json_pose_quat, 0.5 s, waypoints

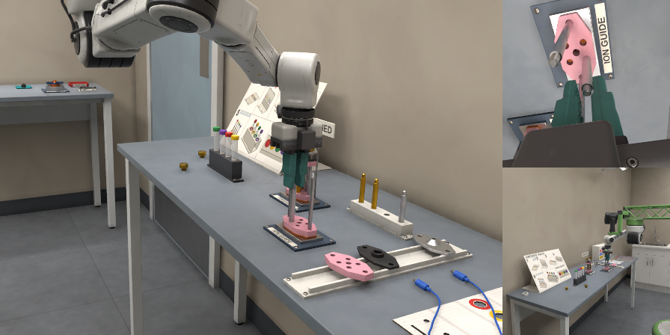R 668 -204 951, 0 0 -100, -100 -7 -1, 15. Base. Camera 156 -1127 1277, 39 88 -27, 92 -40 3
{"arm": {"position": [0.668, -0.204, 0.951], "rotation": [0.003, -0.731, 0.682, 0.000], "gripper": 0.015}, "base": [0.000, 0.000, 0.000]}

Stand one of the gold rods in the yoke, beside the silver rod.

{"arm": {"position": [0.748, -0.199, 0.982], "rotation": [0.000, -0.731, 0.682, 0.001], "gripper": 0.024}}
